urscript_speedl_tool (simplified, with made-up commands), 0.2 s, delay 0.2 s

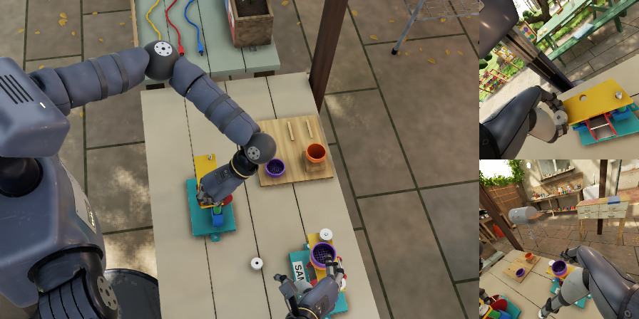R 164 1101 394, -25 64 72, 94 0 33, 96, tips 15 -12 123, 21 106 124, 4 106 125, -13 107 122, -28 104 102. L -30 1228 635, 1 100 1, 94 -1 33, 21, tips 16 -28 124, 24 -62 125, 6 -66 125, -10 -42 56, -22 -42 51. Base. Camera 1403, 2 86 52, 100 -2 0

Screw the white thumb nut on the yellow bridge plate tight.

right: speedl(in_tool([0.000, 0.000, 0.000, 0.00, 0.00, 0.00]), a=5)
right: rq_move(0)
right: set_thumb([0.000, 0.000, 0.000])
right: set_index([0.000, 0.000, 0.000])
right: set_middle([0.000, 0.000, 0.000])
right: set_ring([0.000, 0.000, 0.000])
right: set_little([0.000, 0.000, 0.000])
left: speedl(in_tool([-0.003, 0.001, 0.000, 0.02, -0.01, 1.00]), a=5)
left: rq_move(195)
left: set_thumb([0.009, 0.052, 0.010])
left: set_index([0.005, -0.025, 0.005])
left: set_middle([0.000, -0.025, 0.005])
left: set_ring([0.000, 0.000, 0.000])
left: set_little([-0.002, 0.005, 0.001])
set_base([0.000, 0.000, 0.00])
